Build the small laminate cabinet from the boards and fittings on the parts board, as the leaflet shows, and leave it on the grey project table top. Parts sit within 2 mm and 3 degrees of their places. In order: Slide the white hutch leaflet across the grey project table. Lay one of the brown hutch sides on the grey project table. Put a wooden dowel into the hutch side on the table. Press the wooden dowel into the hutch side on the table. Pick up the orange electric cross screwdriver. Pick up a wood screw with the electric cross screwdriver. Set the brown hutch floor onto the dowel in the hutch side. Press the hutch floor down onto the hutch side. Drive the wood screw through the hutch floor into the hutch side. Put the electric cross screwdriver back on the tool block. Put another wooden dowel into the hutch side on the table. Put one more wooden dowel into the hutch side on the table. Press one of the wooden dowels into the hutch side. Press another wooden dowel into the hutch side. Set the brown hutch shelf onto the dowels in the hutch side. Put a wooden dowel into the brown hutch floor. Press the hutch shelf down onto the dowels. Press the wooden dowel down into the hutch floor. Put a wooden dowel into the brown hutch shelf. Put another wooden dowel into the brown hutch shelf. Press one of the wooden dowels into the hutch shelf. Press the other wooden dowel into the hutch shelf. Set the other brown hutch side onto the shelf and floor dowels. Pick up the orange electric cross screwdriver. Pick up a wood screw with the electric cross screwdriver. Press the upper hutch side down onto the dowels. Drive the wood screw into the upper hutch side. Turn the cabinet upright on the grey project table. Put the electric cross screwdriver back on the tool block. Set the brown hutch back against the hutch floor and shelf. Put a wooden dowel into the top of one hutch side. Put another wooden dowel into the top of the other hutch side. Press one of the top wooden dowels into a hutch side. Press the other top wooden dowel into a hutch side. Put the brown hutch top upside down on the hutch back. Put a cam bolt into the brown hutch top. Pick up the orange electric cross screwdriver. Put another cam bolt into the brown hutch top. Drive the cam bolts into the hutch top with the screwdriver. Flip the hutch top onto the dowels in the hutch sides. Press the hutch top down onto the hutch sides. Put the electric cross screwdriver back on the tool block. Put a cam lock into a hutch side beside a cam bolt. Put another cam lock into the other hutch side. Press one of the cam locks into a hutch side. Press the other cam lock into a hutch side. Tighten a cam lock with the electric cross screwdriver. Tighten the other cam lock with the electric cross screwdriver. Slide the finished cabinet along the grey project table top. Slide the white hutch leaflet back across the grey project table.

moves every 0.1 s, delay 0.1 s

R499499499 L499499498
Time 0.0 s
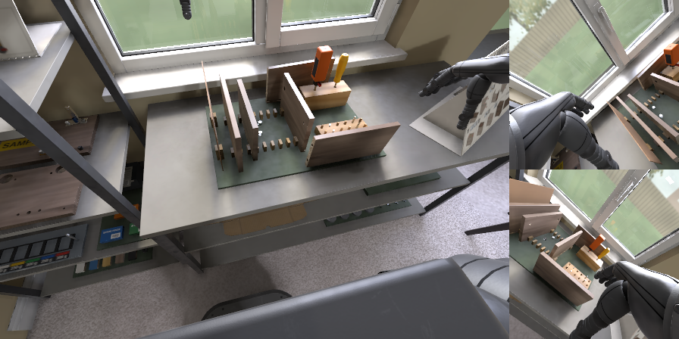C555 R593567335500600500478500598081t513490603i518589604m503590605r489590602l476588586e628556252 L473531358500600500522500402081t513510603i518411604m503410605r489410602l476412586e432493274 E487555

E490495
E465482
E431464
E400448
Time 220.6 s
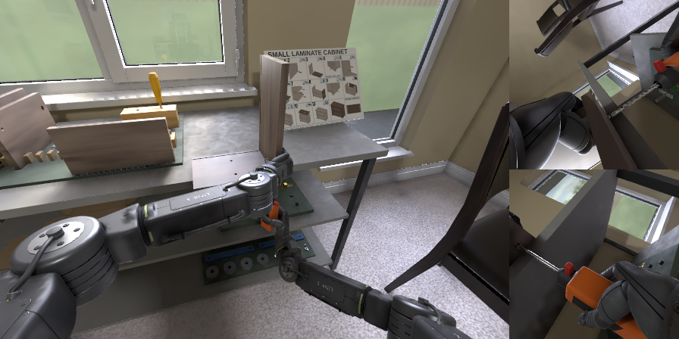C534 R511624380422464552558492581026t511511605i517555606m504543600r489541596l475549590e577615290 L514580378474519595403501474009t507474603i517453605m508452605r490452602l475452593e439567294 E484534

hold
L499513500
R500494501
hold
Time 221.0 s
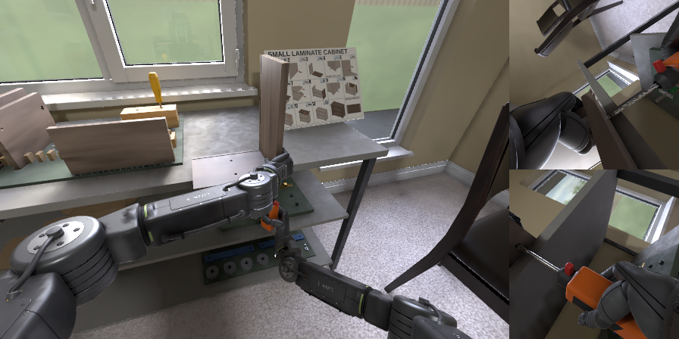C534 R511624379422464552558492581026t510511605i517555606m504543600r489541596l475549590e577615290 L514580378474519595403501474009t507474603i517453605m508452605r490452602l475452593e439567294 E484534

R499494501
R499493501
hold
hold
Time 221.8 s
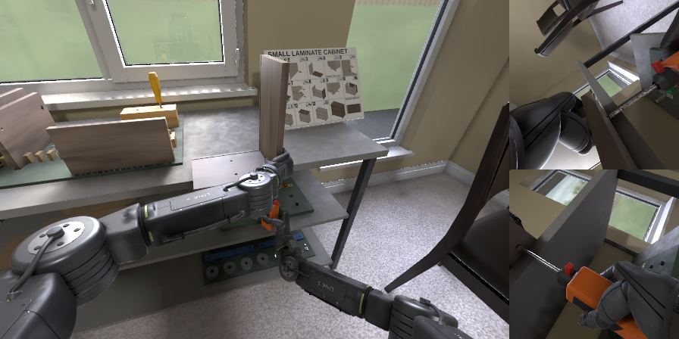C534 R511623379422464552558492581026t510511605i516555606m504543600r489541596l475549590e577615289 L515580378474519595403501474009t507474603i517453605m507452604r490452602l475452593e439567294 E484534

R499493501 L498514500
R499493501
hold
R499493501
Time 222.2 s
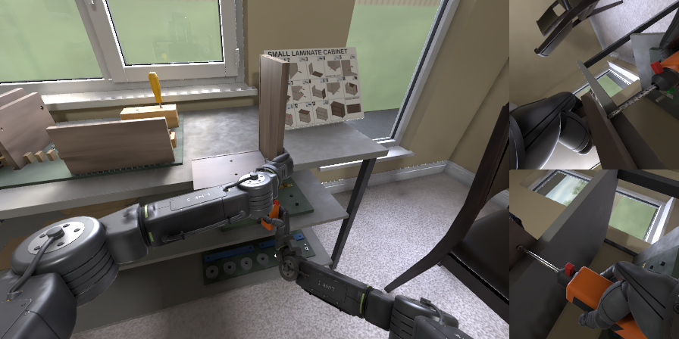C534 R511623379423464552558492581026t509511605i516555606m504543600r489541596l475549590e577615289 L515580378474519595404501474009t507474603i517453605m507452604r490452602l475452593e439567294 E484534

hold
R499493500
R499493500
R499493500
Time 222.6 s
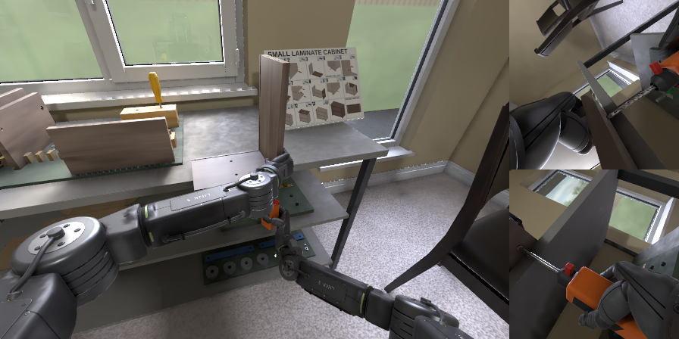C534 R511622380423464552558492581026t509511605i516555606m504543600r489542596l475549590e577615289 L515580378474519595404501474009t507474603i517453605m507452604r490452602l475452593e439567294 E484534

R498493501
R498492501
hold
hold
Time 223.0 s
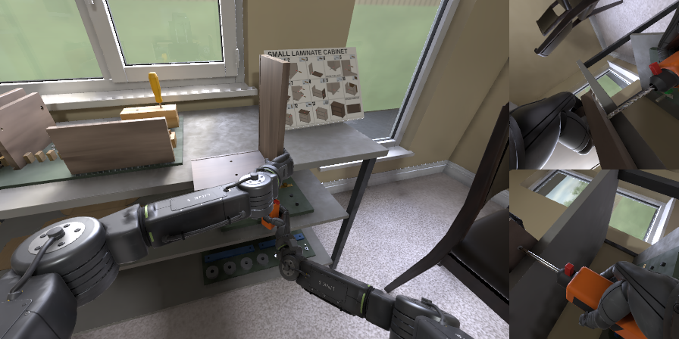C534 R511622379423464552558492581026t509511605i516555606m504543600r489542596l475549590e578615289 L515580378474519595404501474009t507474603i517453605m507452604r490452602l475452593e439567294 E484534

hold
L497514500
hold
R498493500499498498500
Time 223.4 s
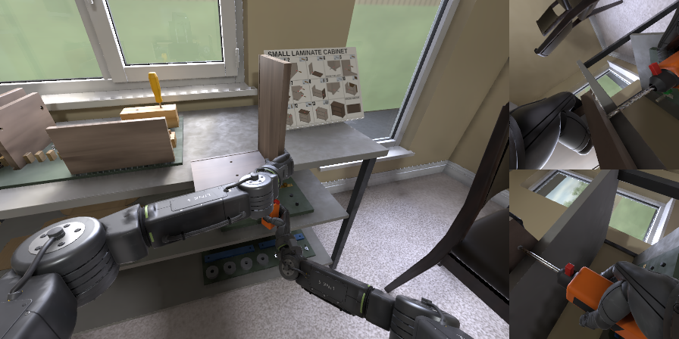C534 R511622379423464552559492581026t508511605i516555606m504543600r489542596l475549590e577615289 L515580378474518595404501474009t507474603i516453605m507452605r490452602l475452593e439567294 E484534

hold
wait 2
R498496501 L497513500
R498498501 L498512500
R498500500 L498511500
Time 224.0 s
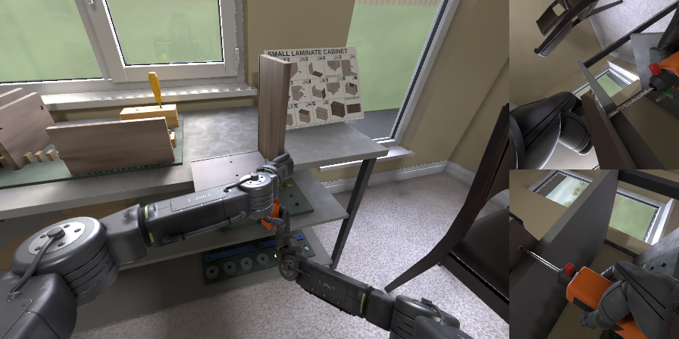C534 R511622380423464552559492581026t508511605i516555606m504543600r489542596l475549590e577615289 L515580378474518595404501473009t507474603i516453605m507452605r490452602l475452593e439567294 E484534

R499503500 L498510500
R499506500 L498508500
R499510500 L499507500
R499515500 L499506500
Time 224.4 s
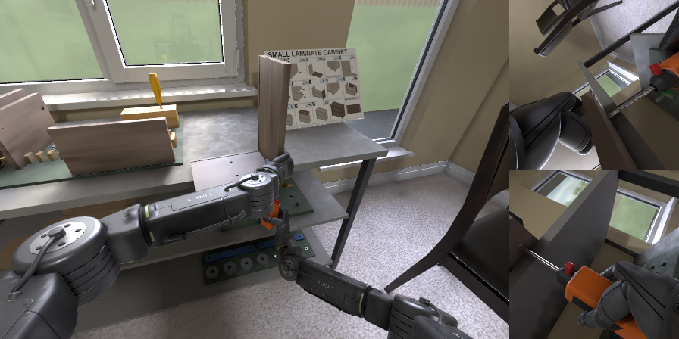C534 R511623380422464552558491581026t511511605i517555606m504543600r489541596l476549590e577615290 L515580378474519595404501473009t508474604i517453605m507452605r490452602l475452593e439567294 E484534

R500518500 L499505500
R500513500 L499504500
L499503500
R499502499
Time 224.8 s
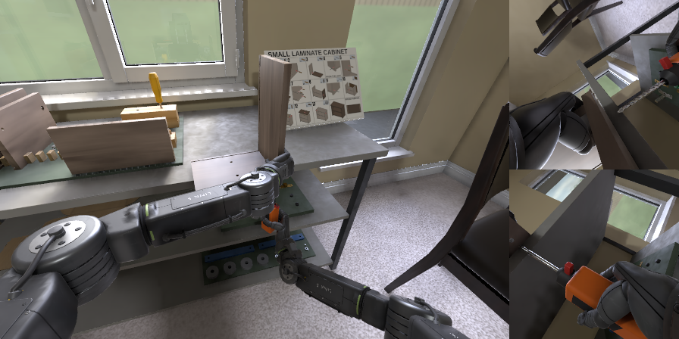C534 R511628380422465551557492582026t512511605i517555606m504543600r489541596l476548590e575615290 L515580378474520595404500473009t508474604i517453605m508452605r490452602l475452593e439566294 E484534

L499503500499501500500
hold
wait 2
L497503507499501500500
L495503515499502500500
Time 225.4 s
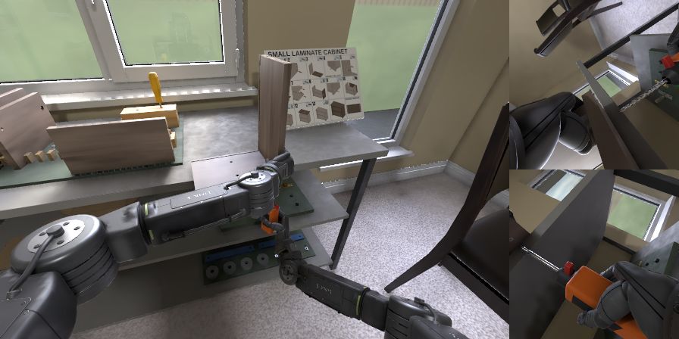C534 R511628380421465551557492582026t512511605i517555606m504543600r489541596l476548590e575615290 L515579378474520595404500474009t509474604i517453605m508452605r490452602l476452593e439566294 E484534

L493502522
L491502525500503500500
L490502525
L490501524500503500500
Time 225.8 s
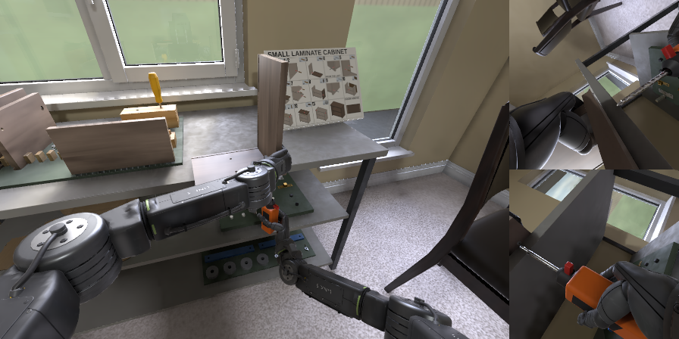C534 R511628380421465551557492582026t512511605i517555606m504543600r489541596l476548590e575615290 L514579383476520595403500475009t509474604i517453605m508452605r490452602l476452592e440565294 E484534

L492501522
L493500519
L494501515499502499500
L495501511
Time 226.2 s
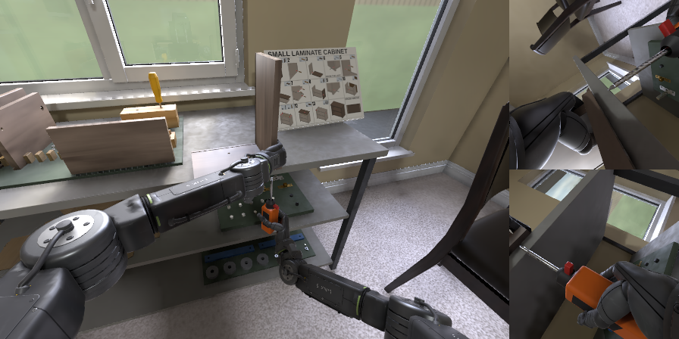C534 R511628380421465551557492582026t512511605i517555606m504543600r489541596l476548590e575615290 L512579390478520595403500477009t509474604i518453605m508452605r490452602l476452592e443564294 E484534

hold
L497501504
hold
hold
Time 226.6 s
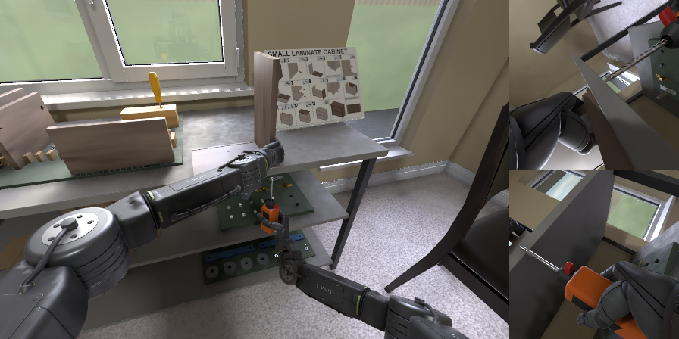C534 R511628379421465551557492582026t512511605i517555606m504543600r489541596l476548590e575615290 L511579393479521596402500479009t509474604i518453605m508452605r490452602l476452592e444563295 E484534

hold
L498501500t508459477i499521489m497511495r500505498l500504499
L499500500t502484495i499508497m499504498r500502499l500501500
Lt500501500i500499500m501500500r500499500l500499500
L499500500t501501500m501499500r500499500l500499500
L499500500t501501500i500498500m501498500r500498500l500498500
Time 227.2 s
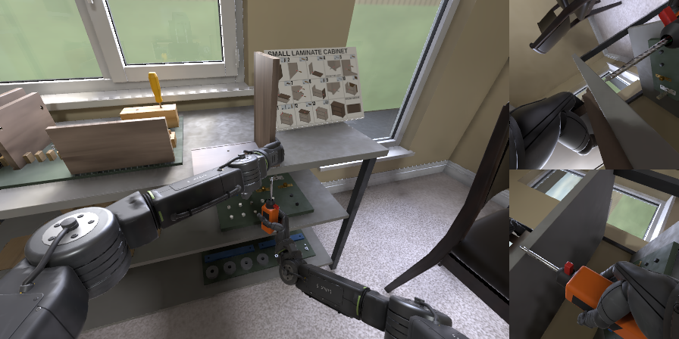C534 R511628379421465551557492582026t512511605i517555606m504543600r489541596l476548590e575615289 L511579393479521596402500479012t508476604i517452605m508451605r490451602l476452593e444563294 E484534

L500500497t501501500i500497500m501498500r500497500l500497500
L504500482t501503500i500493500m500494500r500493500l501493499
L509500466t503508500i500486500m499489500r500489500l501490499e482504497
L511500456t503510500i500479500m498486500r500489500l500487500e480506497
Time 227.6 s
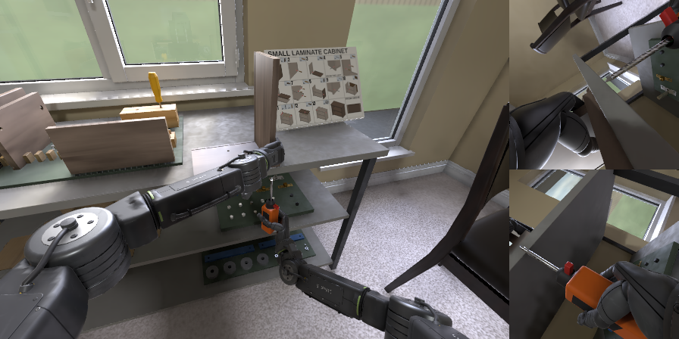C534 R511628379421465551557492582026t512511605i517555606m504543600r489541596l476548590e575615289 L511579392479521596402500479017t509479604i518450605m508448605r490448602l476448592e444563294 E484534

L511500457t502507500i500481499m498491500r500490500l500488500e483504497
L508500466t501503500i500486499m497496500
L505499476i500496500r499497500
L503499485t500499500i500504501m498500500
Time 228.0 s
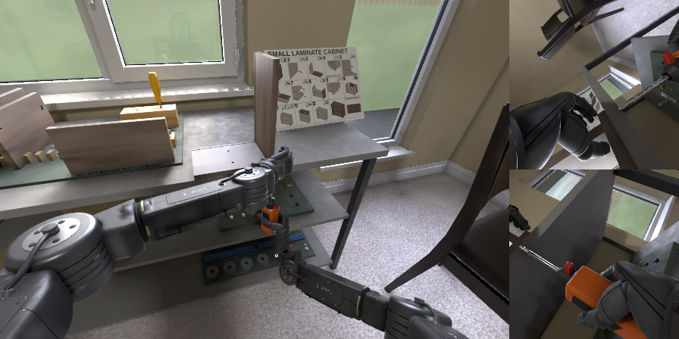C534 R511628379421465551557492582026t512511605i517555606m504543600r489541596l476548590e575615289 L515580378480521596402500479044t512488604i518428604m505434605r490435602l477433592e438565293 E484534

L501499491i500507501
Li500506501
hold
hold
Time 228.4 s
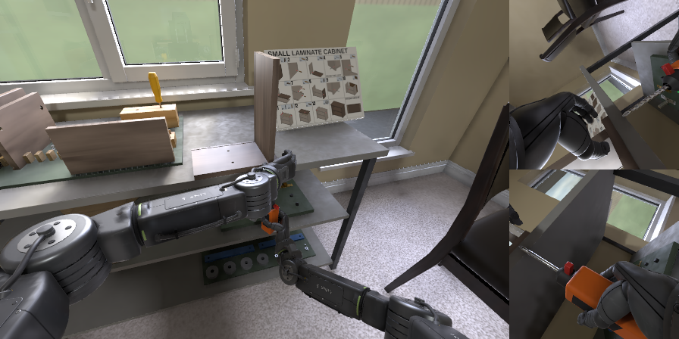C534 R511628379421465551557492582026t512511605i517555606m504543600r489541596l476548590e575615289 L516580375479521596402500479041t512487604i517433605m503434605r489434602l477432592e437565293 E484534

L500499499
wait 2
R503492495497499507500 L487488486
R506485491493497513500 L475477472
R508479487490496519500 L466468461
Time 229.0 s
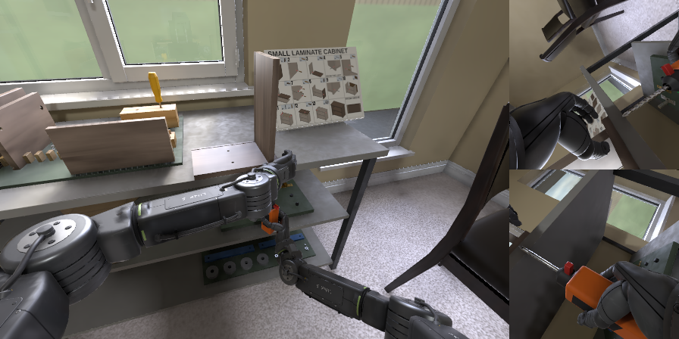C534 R511628379422465551557493582026t512511605i517555606m504543600r489541596l476548590e576615289 L515579374479521596402500479040t512487604i517434606m503434605r489434602l477432592e436565293 E484534

R508477486490496520500 L463465458
R508478487490496521500 L462465459e454477484
R509479488490497521500e509499494 L461465460e456474481
R508482488489496522500e514498491 L460464465
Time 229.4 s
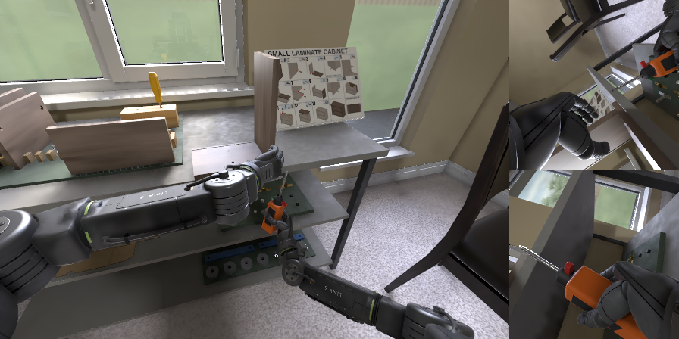C534 R514621375429454553552515584026t512511605i517555606m504543600r489541596l476548590e582615285 L504569361480521596402500479040t512487604i517434606m503434605r489434602l477432592e420559289 E484534

R508483489490496521500e513499492 L458465472
R507485490490496521500e511500493 L455465481
R506486492490497521500 L453465489
R505488492490497522500 L450464498
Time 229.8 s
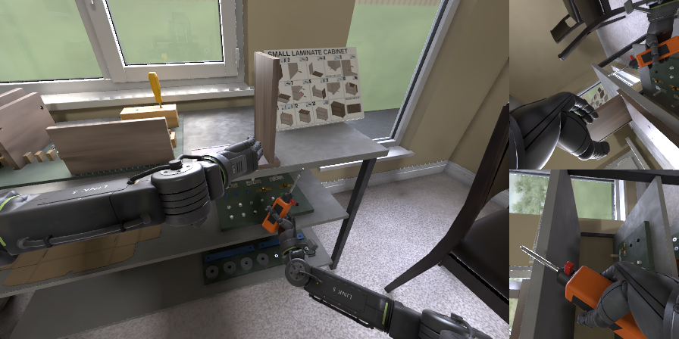C534 R517615372439444556542537583026t512511605i517555606m504543600r489541596l476548590e587614282 L490557352480521596402500479040t512487604i517434606m503434605r489434602l477432592e406551281 E484534

R505490493490497522500 L448465505
R505492493491496522500 L447464511
R505492494491496521500 L447464514
R505492494491497521500 L447464515
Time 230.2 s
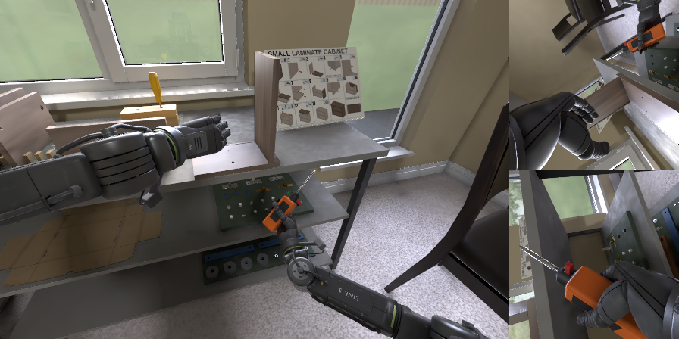C534 R520612370452437561527556578026t512511605i517555606m504543600r489541596l476548590e589615280 L474546353480521596402500479040t512487604i517434606m503434605r489434602l477432592e395544271 E484534

R505492495491497522500 L449467514e484479473
R504493495491497522500 L463476509501500500500e490484481
R504494494491497522500 L480486504
R504495494491497522500
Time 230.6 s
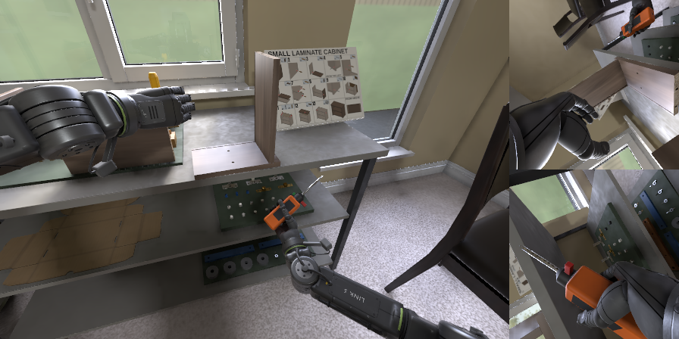C534 R522610368466433566509568573026t512511605i517555606m504543600r489541596l476548590e590615277 L458536358480521596402500479040t512487604i517434606m503434605r489434602l477432592e390537262 E484534

R503495494491497522500
R502495495491497522500
R502495495491497522500
R502495495491497522500
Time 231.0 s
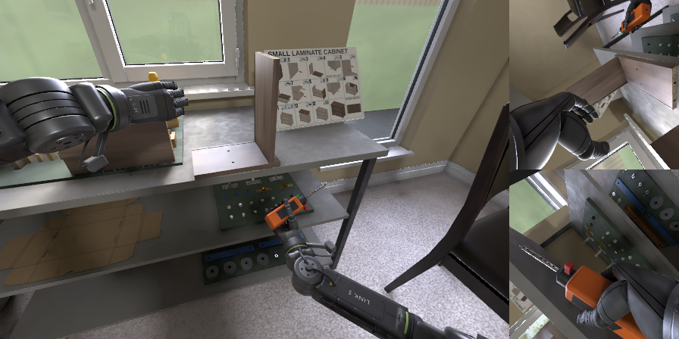C534 R524609367481434573488575565026t512511605i517555606m504543600r489541596l476548590e591616275 L456534358480520596402500479040t512487604i517434606m503434605r489434602l477432592e389536261 E484534

R502496494491497522500 L500499499
R501496494491497521500
R500497494491497521500
R500497495490497522500
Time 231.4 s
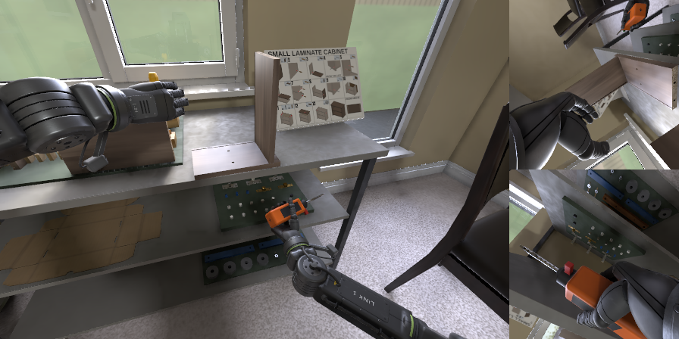C534 R525608365495439579466575556026t512511605i517555606m504543600r489541596l476548590e592616273 L456534358480520596402500479040t512487604i517434606m503434605r489434602l477432592e389536262 E484534

R499496494490497522500
R499497494491498522500
R499497494491498522500
R499497494491498522500
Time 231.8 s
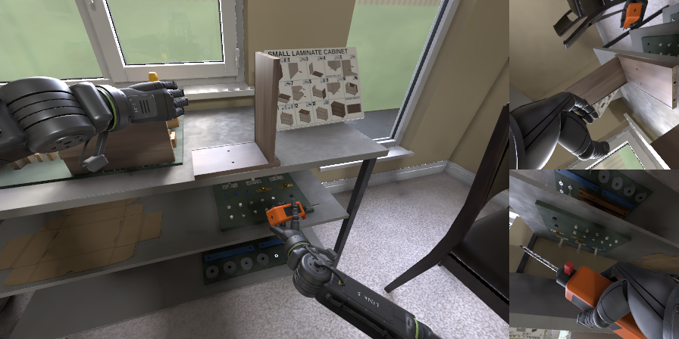C534 R525608364506448585446570547026t512511605i517555606m504543600r489541596l476548590e592617271 L456534359480520596402500479040t512487604i517434606m503434605r489434602l477432592e389536262 E484534

R498497494491497522500
R497497494491497522500
R497497494491497522500
R497496493490497522500
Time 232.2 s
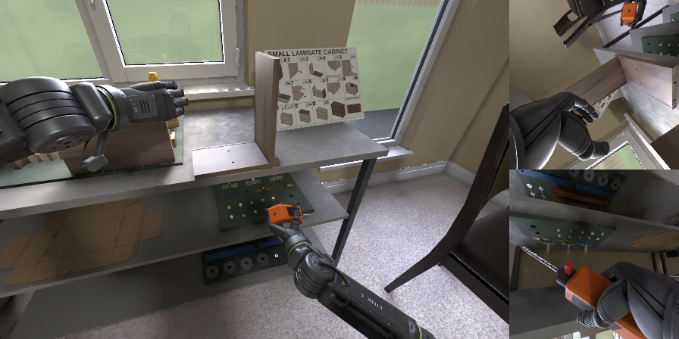C534 R525608362516460590428558538026t512511605i517555606m504543600r489541596l476548590e591619269 L456534359480520596402500479040t512487604i517434606m503434605r489434602l477432592e389536262 E484534

R496497493490497522500
R495496493490497522500
R495497493491497522500
R495496493491497521500
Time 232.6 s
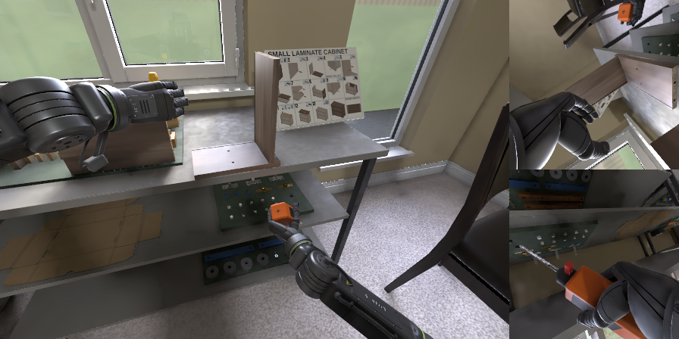C534 R523607360521475595414541530026t513511605i517555606m504543600r489541596l476548590e590620267 L456534359480520596402500479040t512487604i517434606m503434605r489434602l477432592e389536262 E484534

R495497493490497521500
R494496493490497521500
R494495493491498521500
R495496494493498515500
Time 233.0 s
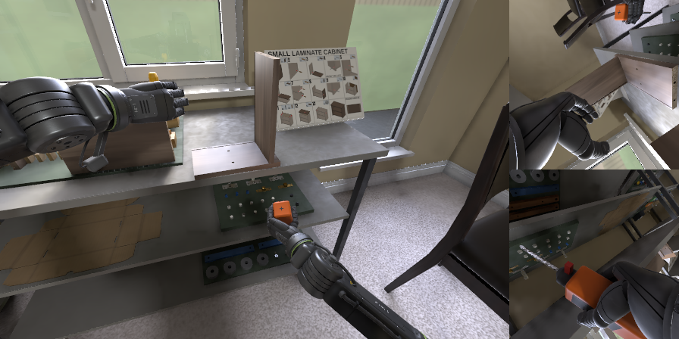C534 R522607358522491597405522523026t513511605i517555606m504543600r489541596l476548590e589621265 L456534359480520596402500479040t512487604i517434606m503434605r489434602l477432592e389536262 E484534

hold
hold
hold
hold
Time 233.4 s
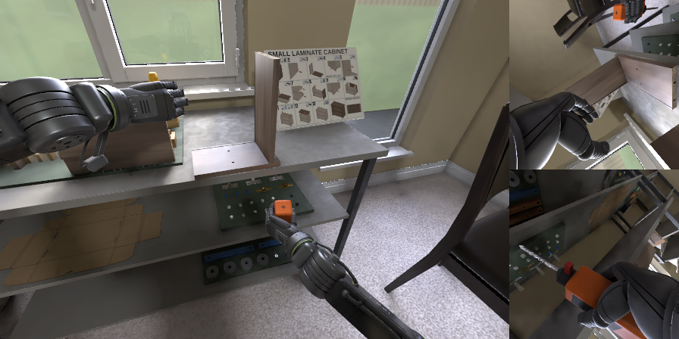C534 R520607357521500598403510521026t513511605i517555606m504543600r489541596l476548590e588622264 L456534359480520596402500479040t512487604i517434606m503434605r489434602l477432592e389536262 E484534

hold
hold
L501500499
hold
R501498498
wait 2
R500499499
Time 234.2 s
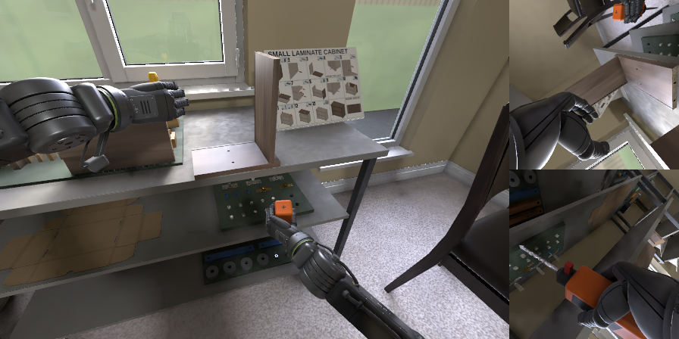C534 R521607357521500598403510521026t513511605i517555606m504543600r489541596l476548590e589622263 L456535359480520596402500479040t512487604i517434606m503434605r489434602l477432592e390537262 E484534

hold
R498499498498500504500
R496497496495499511500
R494496494492498517500
R493495493491497520500
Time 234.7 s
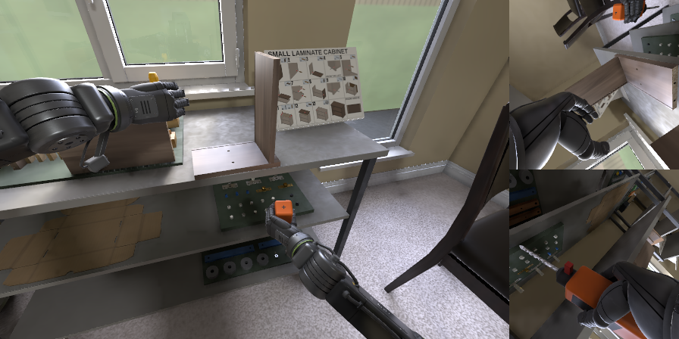C534 R520607356520503598402507520026t513511605i517555606m504543600r489541596l476548590e588622263 L456535359480520596402500479040t512487604i517434606m503434605r489434602l477432592e390537262 E484534

R493494492490497521500
R492494491490496521500
R492493491490496522500
R492493492489496522500
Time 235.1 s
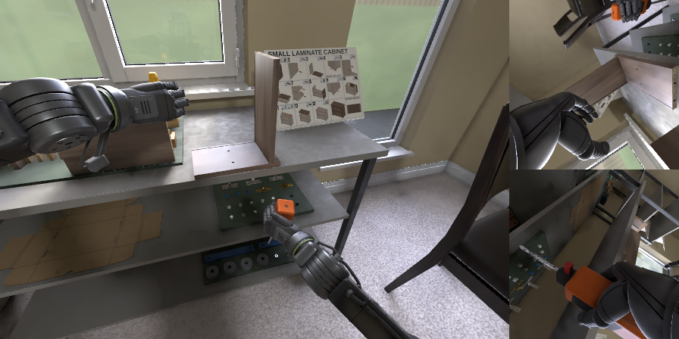C534 R518606354515518597403486517026t513511605i517555606m504543600r489541596l476548590e586623261 L456535359480520596402500479040t512487604i517434606m503434605r489434602l477432592e390537262 E484534

R492493491489496521500
R492493491489496521500
R492493491489496521500
R492492491489496521500
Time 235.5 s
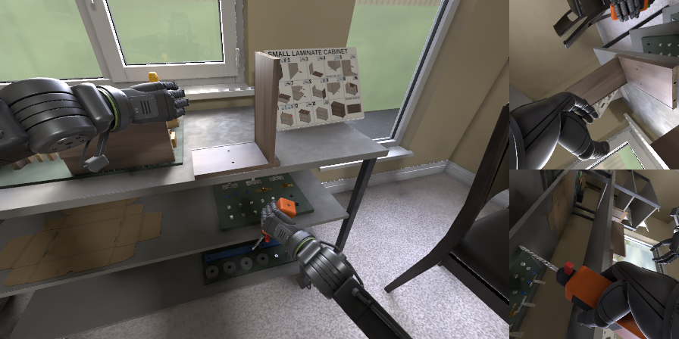C534 R515604351504532595408464516026t513511605i517555606m504543600r489541596l476548590e585624260 L456535359480520596402500479040t512487604i517434606m503434605r489434602l477432592e390537262 E484534

R492492491489495521500
R491492491489495521500
R491492491489495521500
R492491491489495521500
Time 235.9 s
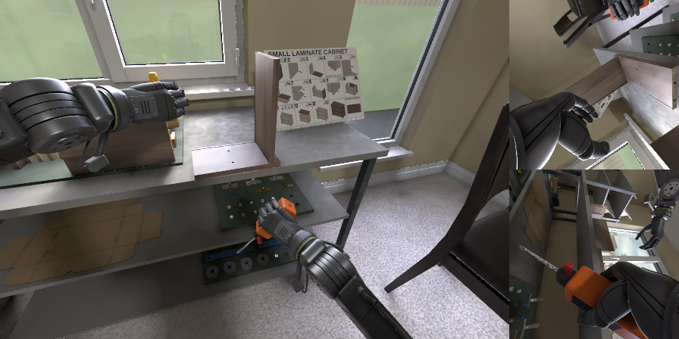C534 R511603348490543590418445517026t513511605i517555606m504543600r489541596l476548590e584625258 L456535359480520596402500479040t512487604i517434606m503434605r489434602l477432592e390537262 E484534

R492491491488495520500
R492492491488495520500
R492492492488494520500
R492493493489494520500
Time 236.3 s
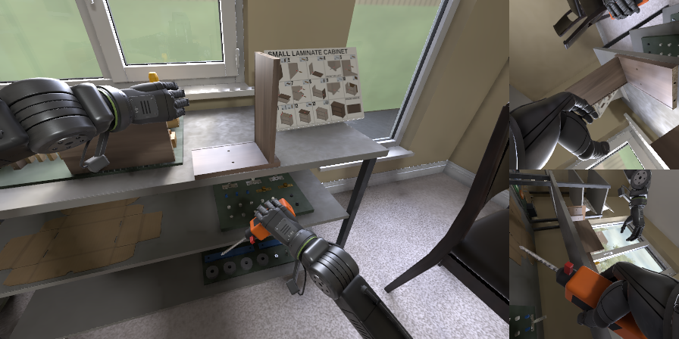C534 R508600346474550582432430521026t513511605i517555606m504543600r489541596l476548590e582626257 L456535359480520596402500479040t512487604i517434606m503434605r489434602l477432592e390537262 E484534

R492494494488494520500
R491496495488494520500
R491498496488493520500
R492499497488493520500
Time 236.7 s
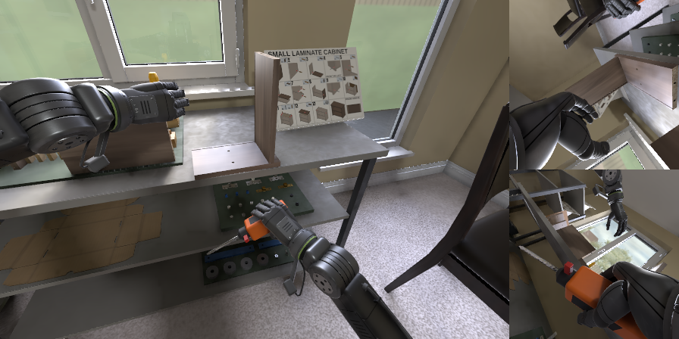C534 R504599343457553573448419528026t513511605i517555606m504543600r489541596l476548590e581627256 L456535359480520596402500479040t512487604i517434606m503434605r489434602l477432592e390537262 E484534

R493500498489493518500
R493500498489494516500
R494499498492495513500
R496499499494497510500
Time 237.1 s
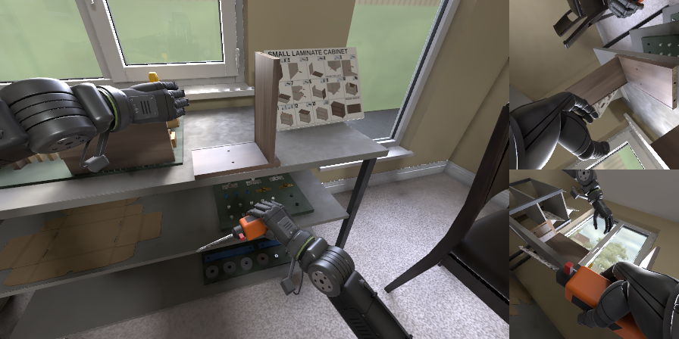C534 R501599342440550562464414535026t513511605i517555606m504543600r489541596l476548590e581627257 L456535359480520596402500479040t512487604i517434606m503434605r489434602l477432592e390537262 E484534

R498499499496498507500
R499499499
hold
hold
